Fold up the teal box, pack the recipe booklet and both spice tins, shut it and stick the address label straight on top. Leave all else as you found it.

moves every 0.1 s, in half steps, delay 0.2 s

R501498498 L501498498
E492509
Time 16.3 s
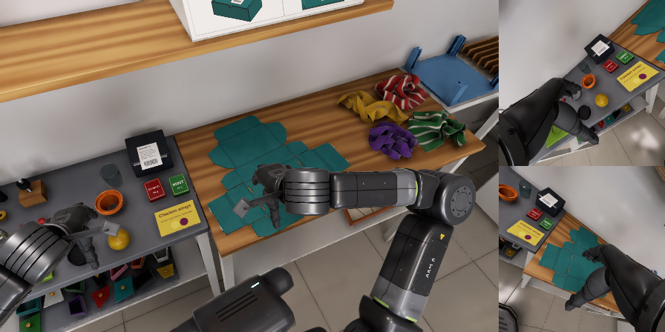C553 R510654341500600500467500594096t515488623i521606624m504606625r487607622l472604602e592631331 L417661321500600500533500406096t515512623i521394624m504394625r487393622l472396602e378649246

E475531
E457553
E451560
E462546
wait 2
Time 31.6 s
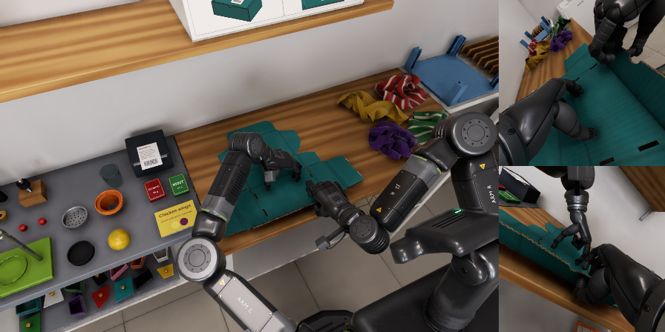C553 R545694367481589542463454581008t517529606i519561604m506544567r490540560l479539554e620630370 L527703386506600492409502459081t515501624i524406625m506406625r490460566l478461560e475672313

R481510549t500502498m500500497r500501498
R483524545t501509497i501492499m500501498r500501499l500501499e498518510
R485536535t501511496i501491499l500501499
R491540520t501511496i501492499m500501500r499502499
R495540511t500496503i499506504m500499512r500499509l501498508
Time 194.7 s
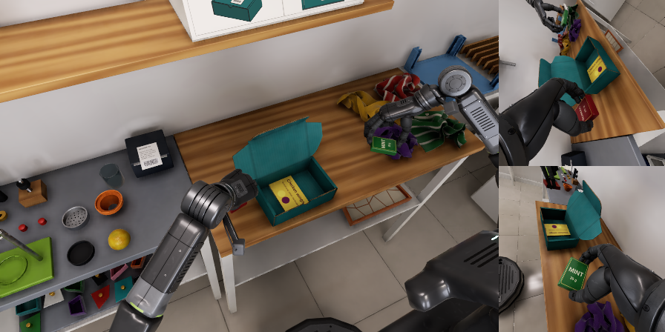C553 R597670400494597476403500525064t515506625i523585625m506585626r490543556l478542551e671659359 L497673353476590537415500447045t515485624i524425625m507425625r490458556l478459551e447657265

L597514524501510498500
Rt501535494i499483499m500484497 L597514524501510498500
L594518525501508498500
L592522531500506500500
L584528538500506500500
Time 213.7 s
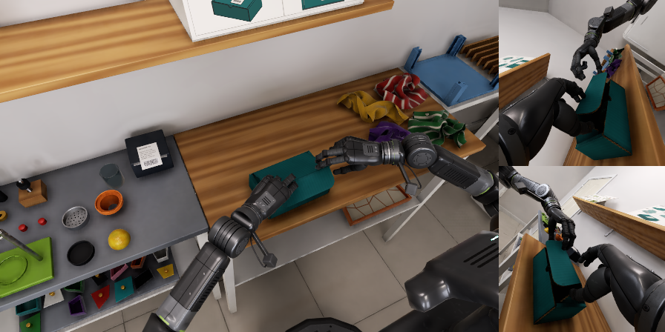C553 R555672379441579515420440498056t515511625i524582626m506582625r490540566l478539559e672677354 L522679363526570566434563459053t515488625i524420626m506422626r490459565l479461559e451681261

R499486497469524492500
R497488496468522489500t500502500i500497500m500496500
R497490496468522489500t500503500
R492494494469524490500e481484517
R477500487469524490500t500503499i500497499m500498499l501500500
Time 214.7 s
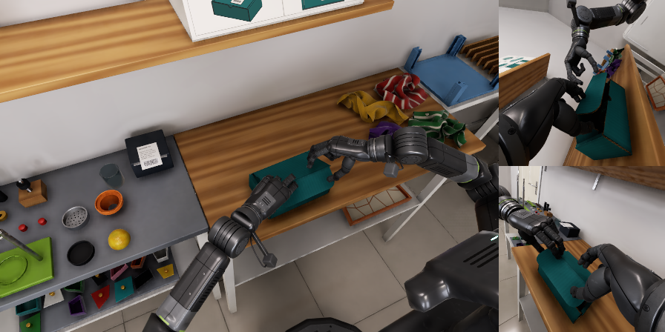C553 R547672374458590488422470556048t515515625i524578626m507578625r490540566l479539560e657672365 L522679363526570566434563459053t515488625i524420626m506422626r490459565l479461559e451681261

R493504510 L491490500t500502500i500498500m500496500r500500501
R499500502496498494500 L485484499t500507500i500492500m500490500l500500501
L483480498t500509500i500490500m500488500
L476482508496504498500t500495500i500499500m500504500
R501498498 L460484536489512490500t500488499i499507499m500509499e510508529
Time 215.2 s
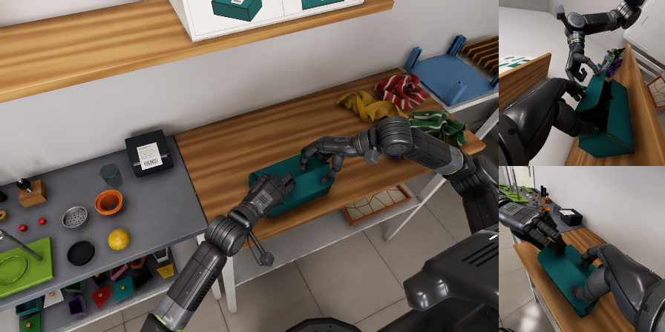C553 R545673375467592480421485559048t515515625i524578626m506578625r490540566l479539560e650670367 L520677363526571566434563459066t515494625i524413626m506413626r490459566l479461559e450679260

L448488562482520482500t500500499i500499500m500501500
L449492573477524478500t500501500i500501500m501500500
L457492570477524478500t500499500i500505500m500502500
L466492566477524478500i500504500
L475498566477524478500i500504500
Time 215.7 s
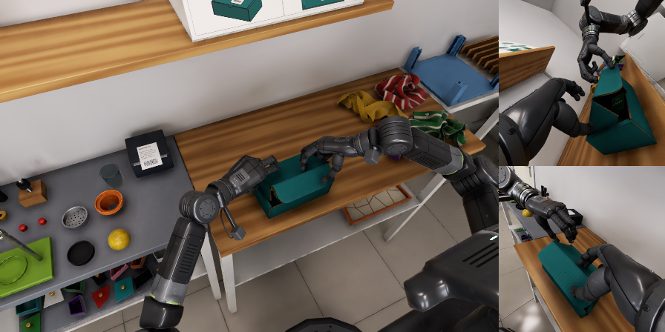C553 R545673375467592480420485559049t516515625i524578626m506578625r490540566l479539560e650670367 L510675376545574550436565460057t515489624i524416626m507419625r490459566l479461559e456682274

L493506574480522482500t500493499i500503499m500504499
L513516584481518484500t500499500i500503500m500501500
L539528585485516486500t500494500i500503500m500503500
L558536579486512489500t500503500i500501500m500498500
L574536562491508491500m500498500
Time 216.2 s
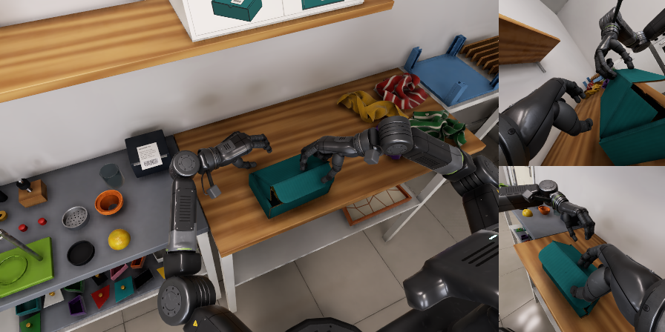C553 R545673375467592480420485559048t516515625i524578626m506578625r490540566l479539560e650670367 L510677394564572527439569461045t515482624i524422625m506423625r490459566l479461559e472677300

Rt499501499 L583530549494506495500i500499500
L585526536496502498500
L580520527e549494528
Rt498500500 L560516509
L539508492
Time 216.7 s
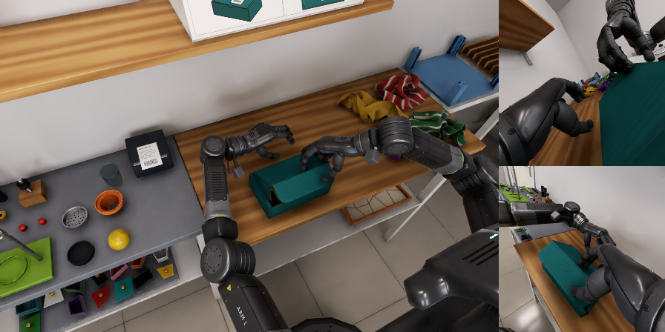C553 R546673375467592480420485559047t516516624i524578626m506578625r490540566l479539560e650670367 L530685406569570520440570460049t515485624i524422625m506421625r490459566l479461559e491673314

L518504486
hold
hold
Lt500500501
hold
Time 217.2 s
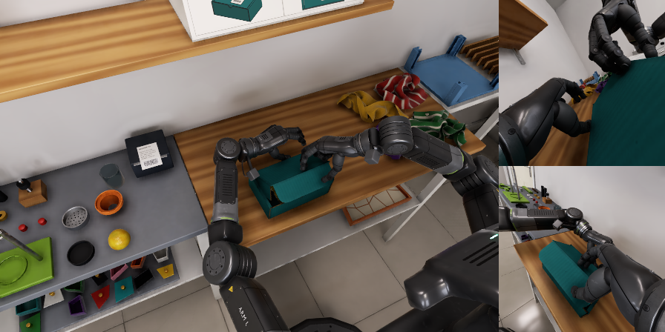C553 R545673375467592480420485559048t514515624i524578626m506578625r490540566l479539560e650670367 L536687406568570520440569459049t515485624i524422625m506421625r490459566l479461559e490676312

hold
Rt500500501
R497498496 L502496496t501500500
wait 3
R502504496510498511500t500500499
R502510496519498525500
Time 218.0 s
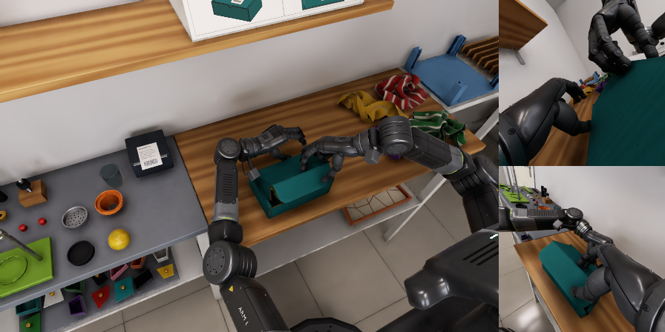C553 R545673375467592480420485559048t514515625i524578626m506578625r490540566l479539560e650670367 L536686406568570520440569459049t514485625i524422625m506421625r490459566l479461559e490677312

R503514499525496532500t501501499
R502512501523494531500 Lt502499499
R497514507518494522500
R493518514512496512500
R483520525499500497500 Lt502499500
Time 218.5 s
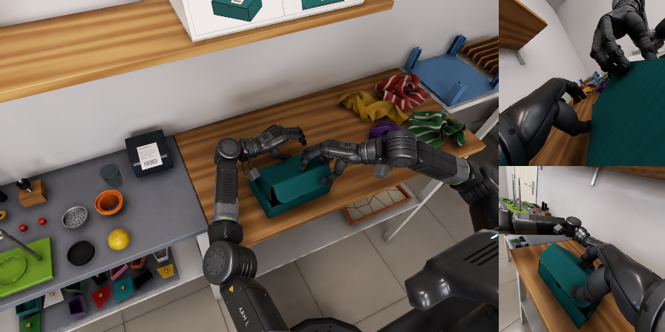C553 R545676376450586492424461552049t516514624i524578626m506579625r490540566l479539560e659677362 L536686405568570520440569460049t514485624i524422625m506421625r490459566l479461559e490677312

R481520531489504486500t498502500
R482512523489504486500
Rt497504500 Lt503499501
Rt496505500
Lt503500501
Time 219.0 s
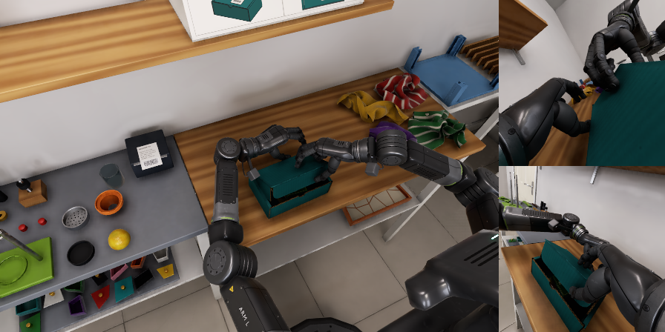C553 R542680381454588489423466554051t517513624i524578626m506579625r490540566l479539560e655677364 L536687406568570520441569460048t514484624i524422625m506421625r490459566l479461559e490676312

Rt496505500
R501504498503500504500t496506500 Lt504499500
R505512494505500507500t496506500
R508518488t496505500
R509520486499502497500t496504500 Lt504500500
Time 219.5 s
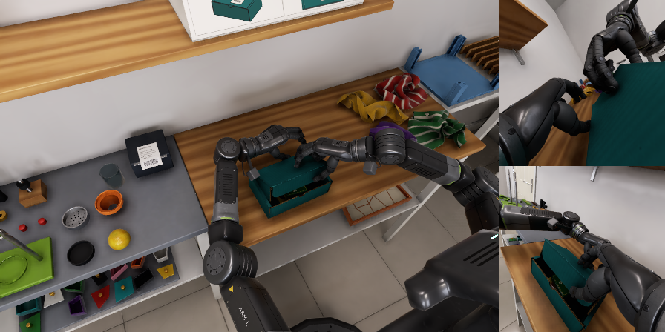C553 R542680381453588490423465553049t516515625i524578626m506579625r490540566l479539560e656679363 L536686405568570520440569460048t514485625i524422625m506421625r490459566l479461559e490676312

R505518489496502494500t496504500 Lt504500500
Lt504499500
Rt497505499m500496500 Lt505499500
Rm500496501
Rm500495501 L500498496
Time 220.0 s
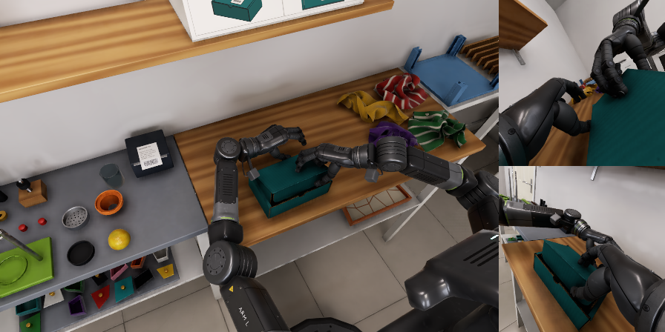C553 R544683379453588491424465554051t514514625i524579626m507581625r490540566l479539560e658680362 L536686405568570520440569460048t515485624i524422625m506421625r490459566l479461559e490676312

Rt499505499m500498501
R499504497497500496500t499506499i500498500m499498500
R499502497492500489500t500504500i500499500m499499500
R499500497486502482500t500500499i500502500m499500500
R499498497482502478500t500496500i500505500m500502500
R502500496481504475500t500498500i500504500m499500500
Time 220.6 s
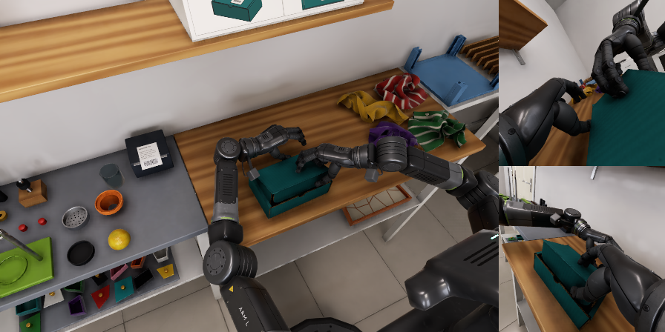C553 R544683379455589488423468555052t515514625i524579626m507582625r490540566l479539560e656678363 L536686405568570520440569460048t515485624i524422625m506421625r490459566l479461559e490676312

R503502493482502478500t499494500i500506500m499504500
R506504492484502479500t500497500i500503500m499502501 L499496497t504500500
R508508488483502481500t500494500i500506500m499506501 L491486505
R508512488485500481500t500497500i500503500m499503501 L479472512t503500500
R507520486483500481500t500495500i500505500m499505500e488488507 L459456502t501500500
